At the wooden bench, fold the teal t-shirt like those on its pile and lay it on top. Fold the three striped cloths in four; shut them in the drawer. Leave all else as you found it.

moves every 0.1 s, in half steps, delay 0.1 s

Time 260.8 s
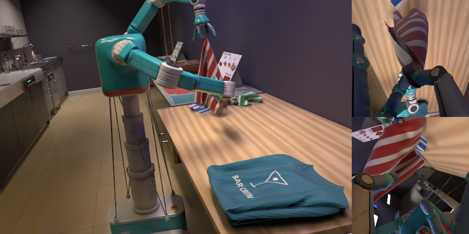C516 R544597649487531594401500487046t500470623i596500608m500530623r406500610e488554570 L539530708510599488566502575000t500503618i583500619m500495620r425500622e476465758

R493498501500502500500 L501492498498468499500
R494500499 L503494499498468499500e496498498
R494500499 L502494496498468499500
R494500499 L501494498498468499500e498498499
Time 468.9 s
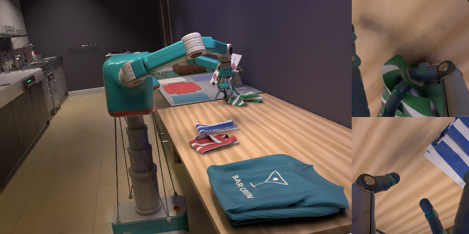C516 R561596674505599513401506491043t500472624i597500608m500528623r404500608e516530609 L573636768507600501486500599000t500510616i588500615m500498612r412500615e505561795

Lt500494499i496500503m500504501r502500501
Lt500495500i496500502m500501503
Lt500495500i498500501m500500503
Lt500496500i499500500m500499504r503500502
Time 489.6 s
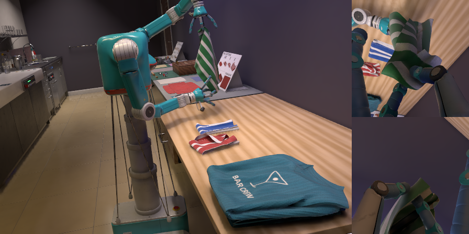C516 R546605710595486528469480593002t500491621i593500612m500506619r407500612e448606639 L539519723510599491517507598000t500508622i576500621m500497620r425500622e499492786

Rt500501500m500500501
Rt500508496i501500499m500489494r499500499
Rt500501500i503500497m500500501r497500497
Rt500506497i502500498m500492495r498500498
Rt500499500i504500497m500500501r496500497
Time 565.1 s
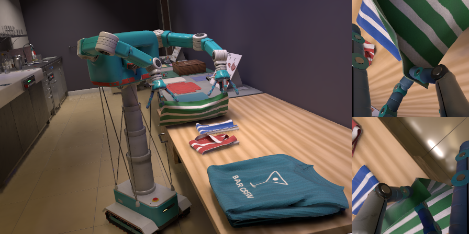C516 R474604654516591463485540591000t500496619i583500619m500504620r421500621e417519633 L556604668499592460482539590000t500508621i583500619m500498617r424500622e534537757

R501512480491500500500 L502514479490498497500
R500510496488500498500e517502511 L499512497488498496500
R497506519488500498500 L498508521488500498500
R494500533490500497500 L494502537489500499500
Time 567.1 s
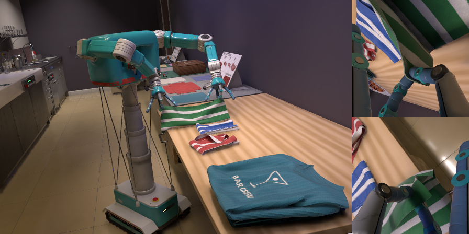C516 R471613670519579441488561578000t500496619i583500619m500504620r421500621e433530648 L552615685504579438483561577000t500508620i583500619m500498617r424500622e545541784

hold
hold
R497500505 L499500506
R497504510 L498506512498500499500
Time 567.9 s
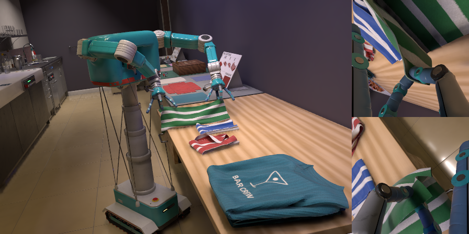C516 R471615672519578440488562578000t500496619i583500619m500504620r421500621e435532650 L553616688504578438484562577000t500508620i583500619m500498617r424500622e545542787

R497514519 L499516524
R496514520498500499500 L497516523
R494516520498500499500 L497516523498500499500
R494516520496500500500 L495516522496500498500
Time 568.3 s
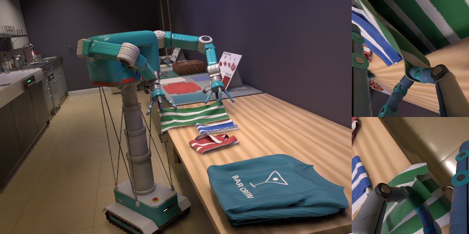C516 R470619676520577439489563576000t500496619i583500619m500504620r421500621e437536654 L552621694504577436484564575000t500508621i583500619m500498617r424500622e545544791

R496516520 L495516522
R496516520 L495516522498500499500
R495518518498500499500 L495518522498498499500
R495518518496500498500 L495518522
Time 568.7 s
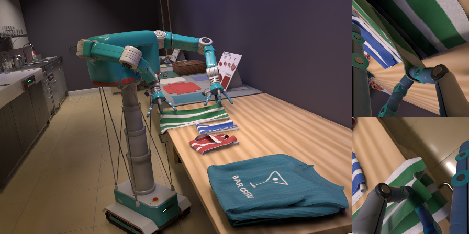C516 R469623680519576438489565575000t500496619i583500619m500504620r421500621e439540658 L552625698505576435484565574000t500508621i583500619m500498617r424500622e545547796

R497518519 L495516522496500500500
R497516519497500501500 L496516520
R495518518 L496518520
R495518518 L496518520
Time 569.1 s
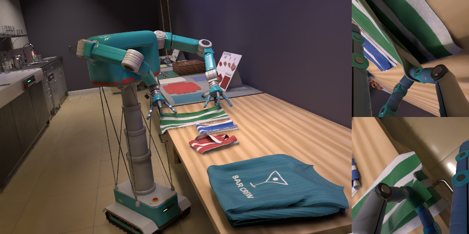C516 R469627683520575436489566574000t500496619i583500619m500504620r421500621e440545662 L551629702506574433484567573000t500508621i583500619m500498617r424500622e544551800

R496518516 L497518519
R497514514 L496514516
R496512512 L498510512
R496506507 L498506508
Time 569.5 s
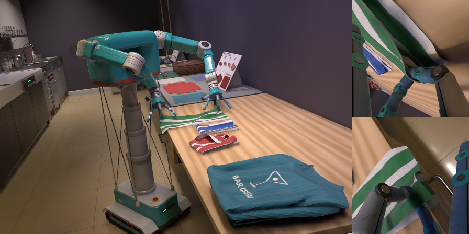C516 R468632687520574436489567574000t500496619i583500619m500504620r421500621e440549666 L550634707505574433484567573000t500508621i583500619m500498617r424500622e543553803

R498502504 L498502504
hold
L499498502
hold
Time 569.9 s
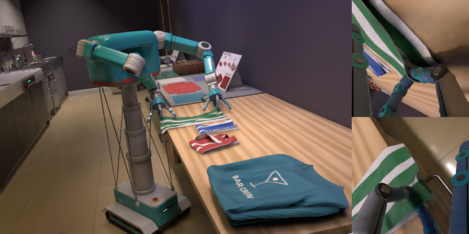C516 R468633688520574436489567574000t500496619i583500619m500504620r421500621e440550666 L550635707506574433484567573000t500508621i583500619m500498617r424500622e543554803

Ri503500498m500469469 Lm500525477
Rt500512491i504500498m500478481r496500497 Lt500485488i504500497m500517486r495500497
Rt500496500i509500493m500498496r488500492 Lt500501498i509500493m500497500r488500493
Rt500483504i507500495m500515502r487500491 Lt500512502i508500494m500482505r485500491
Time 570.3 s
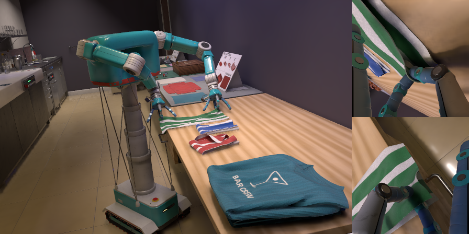C516 R468633688520574436489567574000t500496619i584500618m500504620r421500620e440550666 L550635708505574433484567573000t500508621i583500619m500498617r424500622e543554803

Rt500481505i510500492m500518503r488500491 Lt500514503i513500490m500479506r485500490
Rt500484504i507500494m500518504r492500493 Lt500513503m500480506r489500492
Rt500494501m500509502 Lt500505502m500491503
Rt500499500i503500497m500503501r498500498 Lt500501500i503500497
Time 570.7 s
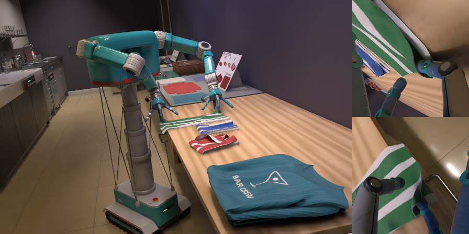C516 R468633688520574436489567574027t500479623i593500611m500519623r407500611e440550666 L550635708506574433484567573027t500521623i593500612m500481622r407500611e543554803

Rt500501500i502500498r498500499 Lt500499500i502500498m500501500
Rt500501500m500499500 Lm500501500
Li503500497
Ri502500498
hold
Ri502500498 Li502500498
R499494511i502500498 L498494508
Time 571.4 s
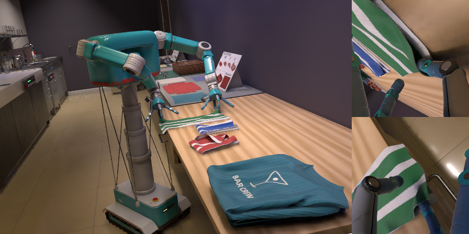C516 R468633688520574436489567574030t500478623i592500613m500522623r403500608e440550666 L550635708506574433484567573030t500522623i594500610m500478623r404500609e543554803

R496490525503500499500i502500498 L497488519
R493484535504500500500 L496480534
R491478538506500501500t500499500i504500497m500501500 L492472545
R492472532511498501500 L490462549i502500498
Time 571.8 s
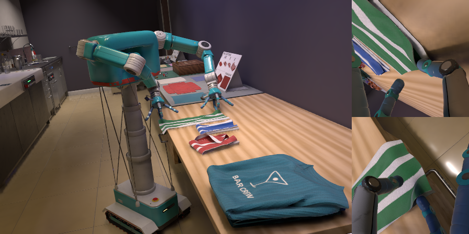C516 R467632692520575437489565575030t500478623i590500614m500522623r403500608e441550668 L549633711506574433484567573030t500522623i594500611m500478623r404500609e543553808

R494466524513496500500 L490456549503500499500
R495466513515496501500t500499500i503500497m500501500 L490450545504500500500e505448539
R494470506515496501500i503500497m500501500 L489446542505500503500i502500498e505442534
R495474502513492498500t500499500i503500497m500501500 L488444539504502500500e500446534
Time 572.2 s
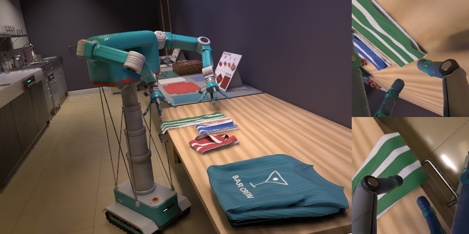C516 R466626698520581445486558580032t500477623i594500611m500523623r404500608e441547665 L548624722506575435484565574030t500522623i593500611m500478623r404500609e543545818

R491480500507490490500m500501500 L487446541505500498500
R490486497505488487500t500499500m500501500 L488444539i502500498
R488488493502488488500m500501500 L487444538504500500500
R488488489502488488500t500499500m500501500 L483444536505500498500i502500498
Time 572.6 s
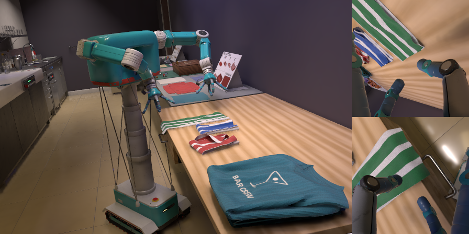C516 R464622698528583453483553583034t500476623i593500611m500524623r404500608e439543660 L545613730506578437484563576030t500522623i592500612m500478623r404500609e542534827

R485490485503486486500m500501500 L481444535505500498500i504500496
R482492483503486486500t500499500m500501500 L480442534505500498500
R481492481503488486500m500501500 L480444534505500498500
R481492476502488488500t500499500m500501500 L479444532504500497500
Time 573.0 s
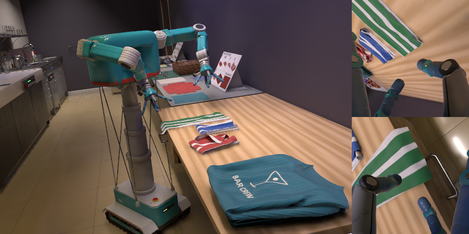C516 R462620695541581458480553582036t500475623i594500611m500525623r404500608e437540655 L542601738507580440484560578030t500522623i592500613m500478623r404500609e539523834

R481494472502488488500m500501500e483484473 L479442532504498497500
R479494471502488488500t500499500m500501500 L478446529505498498500
R480496474502490488500 L478452525505500498500
R484496475500492491500 L484460517
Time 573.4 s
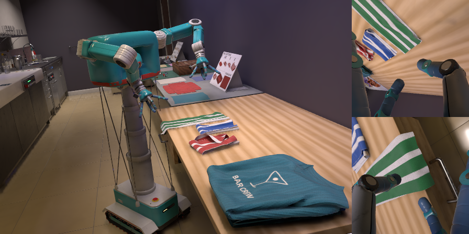C516 R458619689552577464478554581038t500474623i594500611m500526623r404500608e433537649 L537589745510582443484557580030t500522623i592500612m500478623r404500609e533514841

R487498482501494494500 L489470512503500499500
R494498490 L494482508
hold
hold
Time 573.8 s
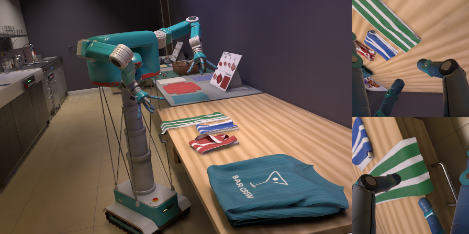C516 R455619685558575467477554581039t500474623i594500611m500526624r404500608e429536645 L535583748510583445485556582030t500522623i592500612m500478623r404500609e530510844

hold
hold
R496500498497494496500 L497494501
R494504494492488494500m500501500 L497492501
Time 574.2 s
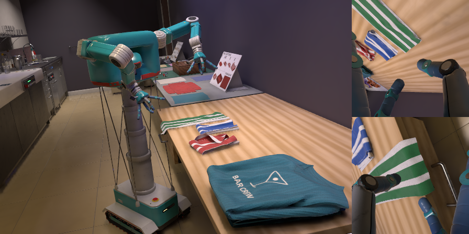C516 R455619685558575467477554581039t500474623i594500611m500526624r404500608e429536645 L535583748510583445485556582030t500522623i592500612m500478623r404500609e530510844

R492508494491482491500 L495488502
R490512493490478488500 L495484502
R489514490487476486500e489524494 L493482501
R490514488485474485500t500499500e480530487 L493484501
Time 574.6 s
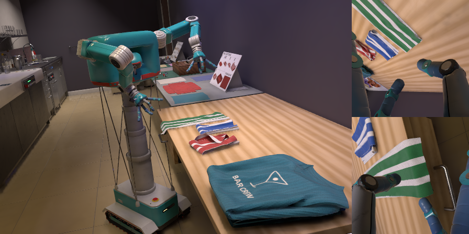C516 R455620684565570470472559575040t500473623i594500611m500527624r404500608e429538645 L534581748510583445485556582030t500522623i592500612m500478623r404500609e530509845

R489516487486474488500e468532479 L494484503
R490516488486474488500e466530478 L494482503
R492516489487474486500e466528480 L492482503
R492516489487474486500i503500497e463528480 L493482501
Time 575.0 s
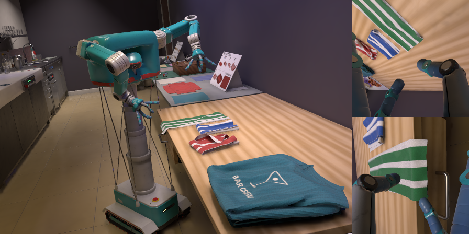C516 R453624681578559478464571560041t500473623i594500611m500527624r404500608e423544641 L533577748510583445485556582030t500522623i592500612m500478623r404500609e528508846

R492518489485474485500e465526481 L493482501
R494518490485474485500e465526484 L493482501
R497518489486476484500e464524483 L495482502
R498518490486478484500e462528487 L494482503e494506506
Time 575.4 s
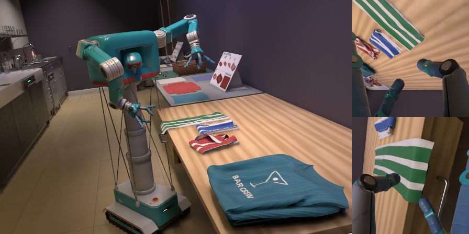C516 R452628679586549487462580547041t500473623i594500611m500527624r404500608e416550637 L532574748510583445485556582030t500522623i592500612m500478623r404500609e527506847

R498520490485480481500e460534490 L492482503e495512509
R497520492484482478500e458542494 L492484503e498512508
R497522492484484475500e458544498 L491480500e497508505
R498522490484484475500e458544503 L493480501e497506505
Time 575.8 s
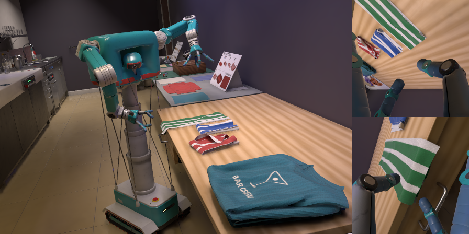C516 R452632677593536497467589531041t500473623i594500611m500527624r404500608e407557635 L530571749510583445484556581030t500522623i592500612m500478623r404500609e526508848

R498522490485484476500e460542504 L492482503501502498500e497506505
R499522493485484476500e462542507 L492482503e498506504
R500524491484484475500e464544513 L493480501e500510504
R498524490484486475500e467544516 L493480501e500512504
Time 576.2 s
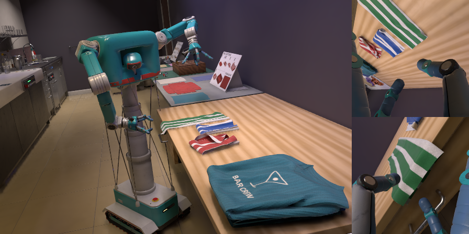C516 R452638675598516507483597515041t500473623i594500611m500527624r404500608e398567635 L529567749510583445485556582030t500522623i592500612m500478623r404500609e526509849

R497524492487486477500e470542518 L493484501e500512504
R498520495488488480500e475536518 L493484501e501510503
R500514496490490485500e481526515 L495486502e501510503
R499510497493494492500e487518511 Le501512503
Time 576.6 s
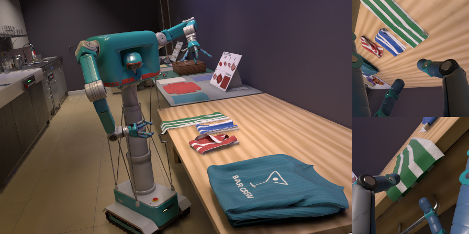C516 R452643673599500517499600504041t500473623i594500611m500527624r404500608e392575639 L527563749510583445485556582030t500522623i592500612m500478623r404500609e526511850

R501504498497496496500e493510505 L499496502
hold
hold
hold
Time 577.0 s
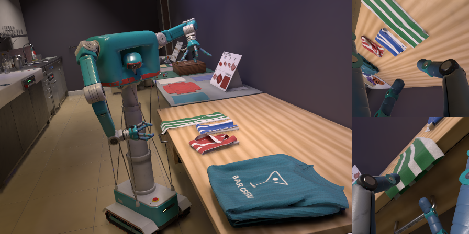C516 R452645673598497520503600501041t500473623i594500611m500527624r404500608e390578640 L527563749510583445485556582030t500522623i592500612m500478623r404500609e526512850

hold
hold
hold
R501498498
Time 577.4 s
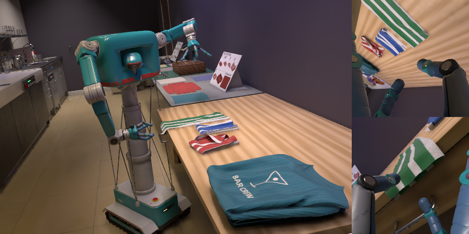C516 R452644673598497520503600501041t500473623i594500611m500527624r404500608e390578640 L527563749510583445485556582030t500522623i592500612m500478623r404500609e526512850

hold
hold
hold
R499496502
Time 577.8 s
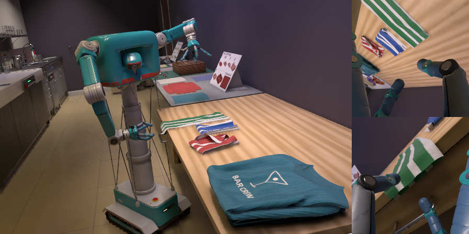C516 R452645672598497520503600501041t500473623i594500611m500527624r404500608e390578640 L527563749510583445485556582030t500522623i592500612m500478623r404500609e526512850

L497504501e504520500
Re501504494 L497510501e504530500
R500496500e500506487 L500516500e503532499
Re499506484 L500522500e503536499
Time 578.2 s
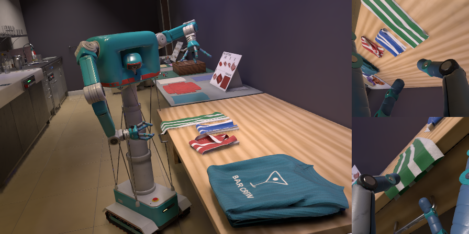C516 R452644673598497520503600501041t500473623i594500611m500527624r404500608e390578639 L527564749510583445485556582030t500522623i592500612m500478623r404500609e527516850

Re500508482 L500526500e504548500
R500496500e501508480 L499530502e506560501
Re501510480 L499534502e507568499
Re501510480 L500536500e505560498
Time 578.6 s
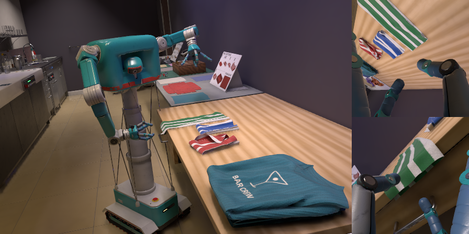C516 R452644673598497520503600501041t500473623i594500611m500527624r404500608e390579635 L527570749510583445485556582030t500522623i592500612m500478623r404500609e527526850

R500496500e500510479 L500538500e500540500
Re499512481 L500540500e497524501
R500496500499502497500e500512482 L499540502e496520500
Re500512482 L502538505500498500500e475456500
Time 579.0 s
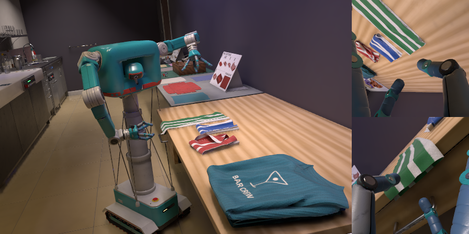C516 R452644673598497520503600501041t500473623i594500611m500527624r404500608e390581631 L527579749510583445485556582030t500522623i592500612m500478623r404500609e528536850

R500498500500500500500e498512483 L499536502e459402487
Re497508485 L493532496500502500500e477448483
Re499508488 L495526497e500526496
Re500508491 L501524503e508552506
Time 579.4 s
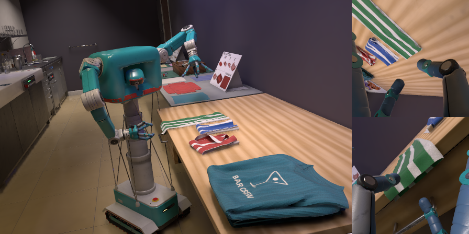C516 R452644672598497520503600501041t500473623i594500611m500527624r404500608e390583627 L527588749511583445485556582030t500522623i592500612m500478623r404500609e523525848

R501498503e499508493 L501518503e506542506
Re498508495 L497512501e504526502
Le500512500
hold
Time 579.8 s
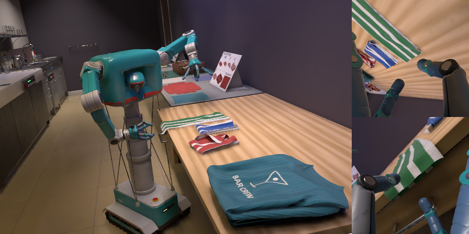C516 R452644672598497520503600501041t500473623i594500611m500527624r404500608e389584625 L527592749510583445485556581030t500522623i592500612m500478623r404500609e524534849

hold
hold
R502502501500500496500
R505504503502500492500e490522506
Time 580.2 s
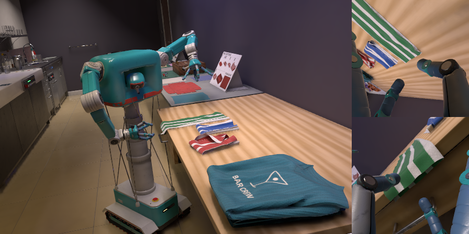C516 R452644672598497520503600500041t500473623i594500611m500527624r404500608e389584625 L527592749510583445485556582030t500522623i592500612m500478623r404500609e524534850

R507504504502500488500e484532509
R508504502502502483500e486536513
R510506503503502481500e486542518 Le501500498
R512506502505502482500e483544518
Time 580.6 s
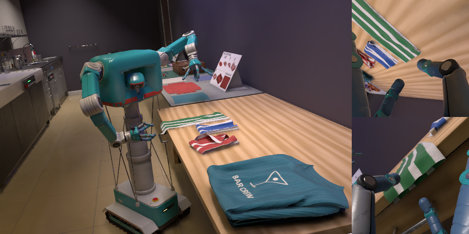C516 R454645673597488519512599502041t500473623i594500611m500527624r404500608e387590627 L527592749510583445485556581030t500522623i592500612m500478623r404500609e524535850

R512504502503502481500
R513502505503500481500
R516500504503500486500 L500498500
R517500502502500492500
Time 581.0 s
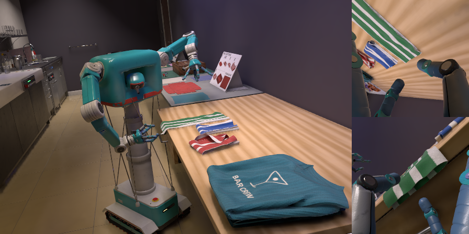C516 R457646674595474518526596505041t500473623i594500611m500527624r404500608e386599631 L527592749510583445485556582030t500522623i592500612m500478623r404500609e524535850

R517500502501502494500
R518500505501502494500
R518500505501500494500
R519498503
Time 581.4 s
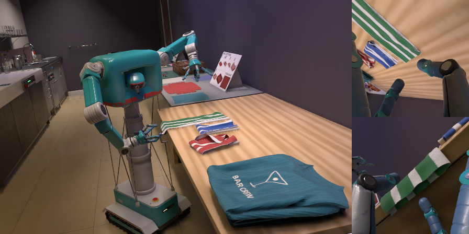C516 R461646674593468517532595506041t500473623i594500611m500527624r404500608e388602634 L527593749510583445485556582030t500522623i592500612m500478623r404500609e524535849

R519496503499500497500
R516494504
R510488503500500500500
R506484501t500501499i503500498m500498499
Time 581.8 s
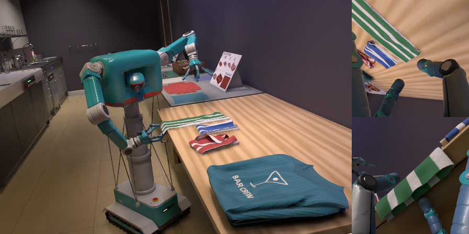C516 R465646675592465517534594506041t500473623i594500611m500527624r404500608e391603635 L527593749510583445485556582030t500522623i592500612m500478623r404500609e524535849

R502482501t500502500i503500497
R497484501t500501500i502500498m500499500
R496486500t500504499i500500499m500494498r501500501
R497490501t500501500i501500499m500500501r501500500
